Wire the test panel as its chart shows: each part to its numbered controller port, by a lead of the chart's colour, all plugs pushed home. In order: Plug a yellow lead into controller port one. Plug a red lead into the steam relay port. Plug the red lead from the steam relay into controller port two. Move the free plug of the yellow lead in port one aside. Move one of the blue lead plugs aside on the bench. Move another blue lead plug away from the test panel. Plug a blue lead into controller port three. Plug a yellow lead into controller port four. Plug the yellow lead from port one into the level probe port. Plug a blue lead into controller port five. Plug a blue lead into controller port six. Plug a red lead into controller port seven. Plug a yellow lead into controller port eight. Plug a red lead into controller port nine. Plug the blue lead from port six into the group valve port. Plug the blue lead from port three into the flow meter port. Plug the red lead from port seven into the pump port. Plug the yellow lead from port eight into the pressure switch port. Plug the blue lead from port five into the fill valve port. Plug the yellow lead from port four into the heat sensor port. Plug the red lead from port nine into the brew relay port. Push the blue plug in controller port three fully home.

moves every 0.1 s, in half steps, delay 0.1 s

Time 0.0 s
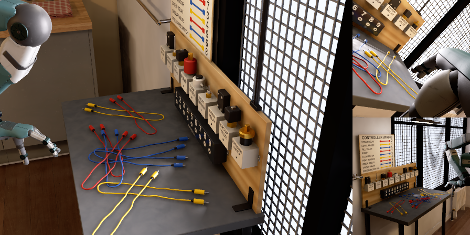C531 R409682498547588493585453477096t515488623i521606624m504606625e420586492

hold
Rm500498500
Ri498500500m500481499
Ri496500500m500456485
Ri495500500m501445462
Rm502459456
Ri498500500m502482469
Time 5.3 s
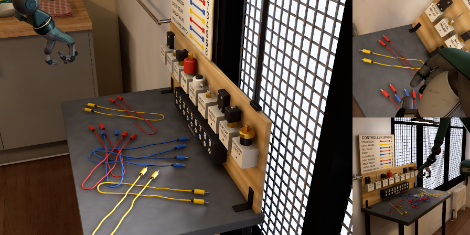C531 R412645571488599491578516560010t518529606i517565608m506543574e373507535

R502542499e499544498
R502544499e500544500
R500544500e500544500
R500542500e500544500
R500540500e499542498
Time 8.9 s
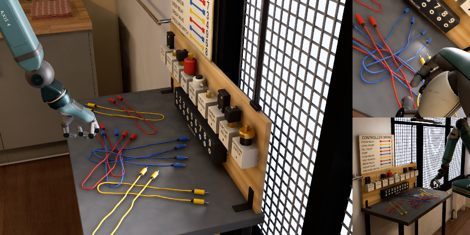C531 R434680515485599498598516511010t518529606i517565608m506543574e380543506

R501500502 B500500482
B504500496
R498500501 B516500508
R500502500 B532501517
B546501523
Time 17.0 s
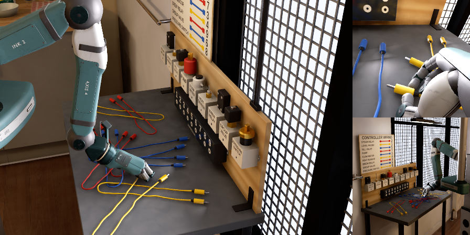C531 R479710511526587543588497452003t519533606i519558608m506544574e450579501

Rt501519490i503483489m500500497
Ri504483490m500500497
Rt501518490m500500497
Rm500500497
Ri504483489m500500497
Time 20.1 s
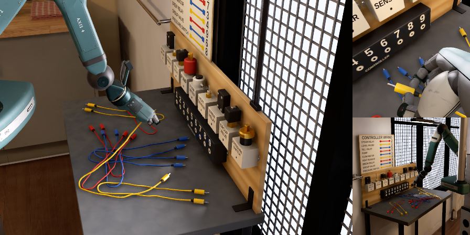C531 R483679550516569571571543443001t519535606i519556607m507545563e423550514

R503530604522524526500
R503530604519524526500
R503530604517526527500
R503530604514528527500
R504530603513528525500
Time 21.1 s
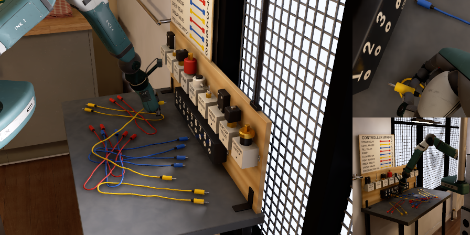C531 R489694598522558578519576438001t519535606i519556607m507545563e428570541

R522508508500500500500t501516491i503484490
Rt501512494i502488493m500500499
Rt501508496i502491495
Rt501507496i501492495
Rt501508496
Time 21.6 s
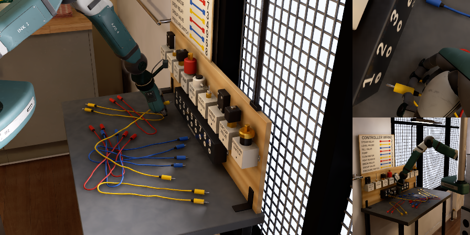C531 R492696600523559578518576437001t519534606i521556608m507545562e430575543

Rm500500501
hold
R502500499501502502500
R506500501503508503500
R507500502504512505500
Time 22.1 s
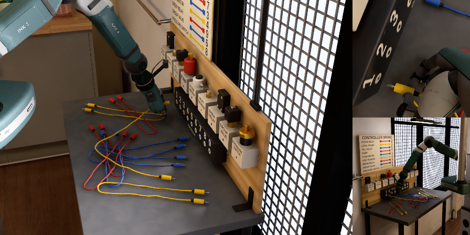C531 R493696600523559578517576437001t519534606i520556608m507545563e430575543

R507498502504512505500
R507498502503510503500
R508500501
R510500502
R510500502
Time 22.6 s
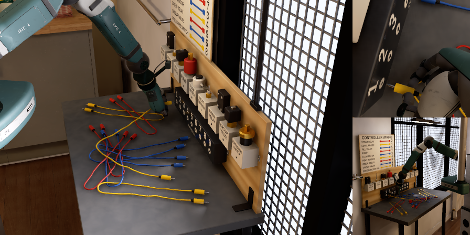C531 R495696600528558577510578438001t519534606i520556607m507545563e431576543

R510500502
R507500502
R507500502498500501500
R508498501
R510498502498502501500
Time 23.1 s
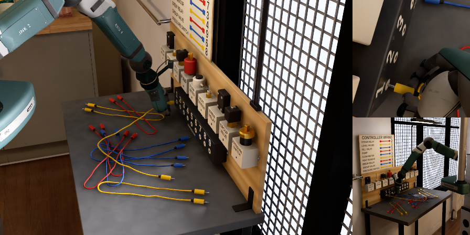C531 R497696601528558576510577437001t519534606i520556607m507545563e431577543

R510498502500504503500t502509495i500491495
R511498504500504503500t503511494i501489494
R514498504498502504500t504513493i502488493
R515500506t503515492i501486492
R515498506498502501500t503517490i500483489
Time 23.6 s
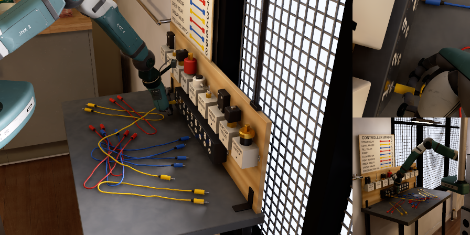C531 R498696602528560575507577436001t518534606i519556607m507545563e432578543

R514500504t505519489
R517500504
R516500507i503483489
hold
R507500502502500499500
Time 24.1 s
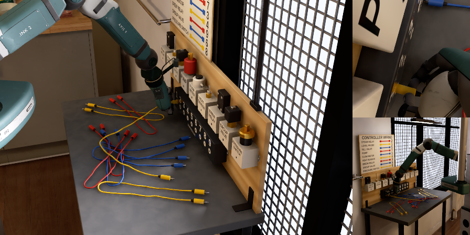C531 R500696602528560575506577436001t517535606i519556607m507545563e433579543

R500502500502498496500
R496502498502498496500
hold
hold
hold
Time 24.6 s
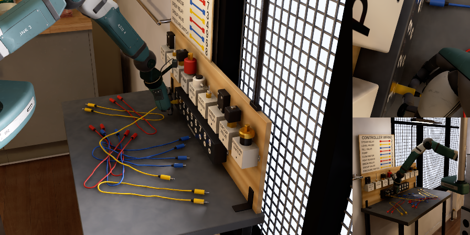C531 R500696602528558576509577437001t518534606i519556607m507545563e433578543

R499500498500500500500t503510495i502491496
R497502500t499500500i500499500
Rt500498500i500502500
R497498500t500496500i499504499
R489488486t500493500i499508499m500499503
R477474475499498498500t499493500i498509499m500499507
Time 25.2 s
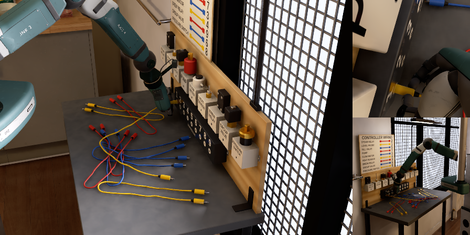C531 R500696602528558576509577437005t518532607i519558608m507545563e432578543

R458466480498484491500t500498500i499505501m500498507
R441464497497464484500t500502500m500499507
R430472521493442475500m500500505
R425478538491428466500i500499500
R423484548488420460500
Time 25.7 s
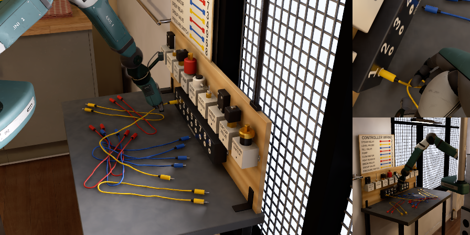C531 R488688600517558580531574440011t518528607i518566608m507543572e426568540

R420488550487420456500
R419498553489420455500m500500501
R419508553488422453500
R419520553486424452500
R418530554488426450500
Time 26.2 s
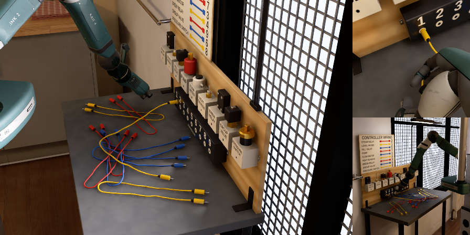C531 R467687611485566573586545476010t518529607i518565608m507543574e419565545

R418536552488430450500
R423538551489436452500
R433538542491446458500
R445542534495458465500
R465544524496474480500
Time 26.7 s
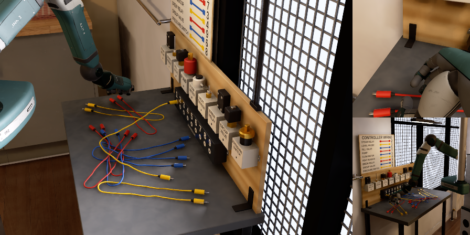C531 R448696623479582554595505530010t518529607i517565608m507543574e414572555

R483544514
R494528508502498499500
hold
R500500500500500500500
hold
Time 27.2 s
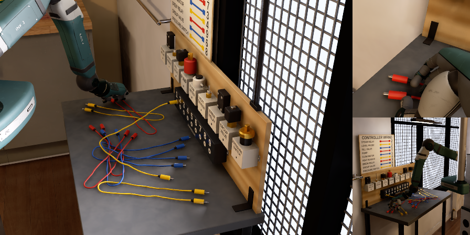C531 R443705626481584551591496541010t518529607i518565608m507543574e414580561

hold
R497504505504502502500
R495508509511506504500
R495514512514506504500
R498520510511506504500
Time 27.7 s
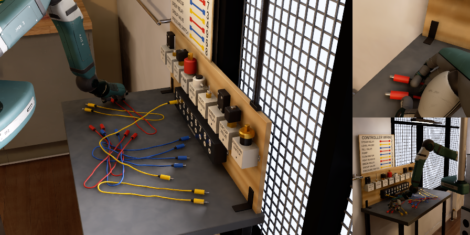C531 R443705627480582553592497539010t518529607i518565608m507543574e414581561

R498522507
R498522501504502502500
R500514500
R502506499500500500500
hold
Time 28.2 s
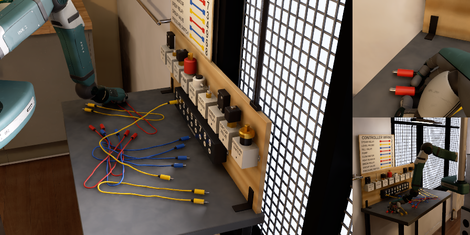C531 R442709629480579559593496536010t519530606i518565608m507543574e414587564

R500504500t498499501
Rm499500500
Rt498503501i500496500
R503504500t499504500i501495500
Ri501495500
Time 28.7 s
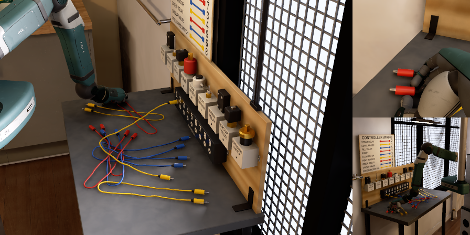C531 R442709629480579558593497536009t519530606i518564608m506543574e414587564

Rt499503500i501495500
Ri500497500
Rt499503498i500494497m501500499
Rt500511494i502487492m501500497
Rt501518490i504482488
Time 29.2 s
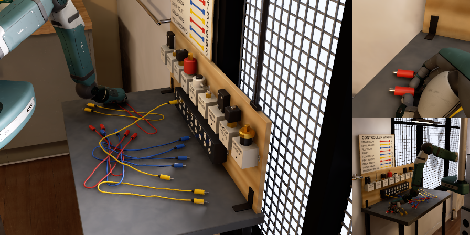C531 R442709629480579558593496536003t519533606i518559608m506543574e414587564

Rt501518490i504483490m500500497
R502498499t501518490m500500497
R502494499m500500497
R500486500m500500497
R500478500t500513493i503488493m500500497
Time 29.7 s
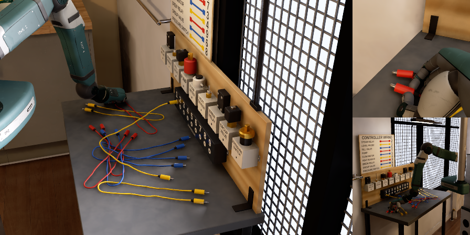C531 R443709629480579558593496536000t519535606i519556607m507543569e414586563

R500472500t500509495i502491495m500500497
R500470500t500507496i502492496m500500497
R500478500m500500497
Rm500501498
hold
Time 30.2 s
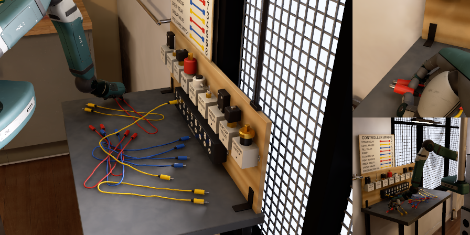C531 R443703629481579558593496536000t519534606i520556607m507543564e413581562

hold
R506484501502506506500
R511468501504512515500
R524458507506526529500
R532458510509538542500
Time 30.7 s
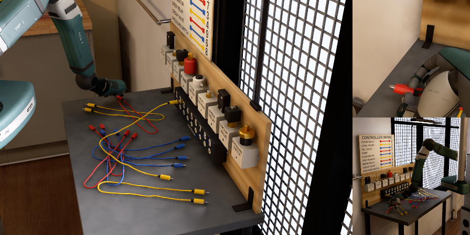C531 R444700629479577560595500532001t519534606i520556607m507544563e413578560

R540456514511548551500t500509495m500501500
R544454516510552554500t501511494i501490494
R545454514510556554500t501513493i501488493
R547452513510558554500t501515492i502486492
R547452513511560551500t501517490i501485490
